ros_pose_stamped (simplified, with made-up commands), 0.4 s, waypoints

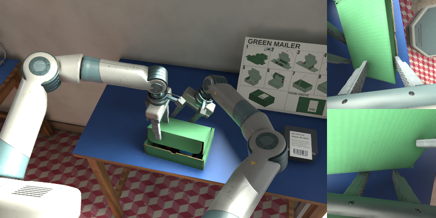R 724 -61 53, -7 50 -86, 8 86 50, 59. L 607 -26 134, 1 0 -100, -100 3 -1, 71. Base. Camera -37 -312 1080, 59 25 -76, 32 -94 -6
right_pose: {position: {x: 0.7236, y: -0.0606, z: 0.0528}, orientation: {x: -0.029, y: -0.964, z: -0.259, w: 0.045}}
right_gripper: {position: 0.0589}
left_pose: {position: {x: 0.6069, y: -0.0257, z: 0.1342}, orientation: {x: -0.696, y: 0.718, z: -0.001, w: 0.004}}
left_gripper: {position: 0.0710}
base: {forward: 0.0000, left: 0.0000, turn_left: 0.000}

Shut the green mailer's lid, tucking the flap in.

right_pose: {position: {x: 0.7227, y: -0.0604, z: 0.0530}, orientation: {x: -0.030, y: -0.964, z: -0.259, w: 0.047}}
left_pose: {position: {x: 0.6012, y: -0.0261, z: 0.1096}, orientation: {x: -0.691, y: 0.715, z: -0.075, w: 0.072}}
left_gripper: {position: 0.0701}
base: {forward: 0.0001, left: -0.0002, turn_left: 0.000}
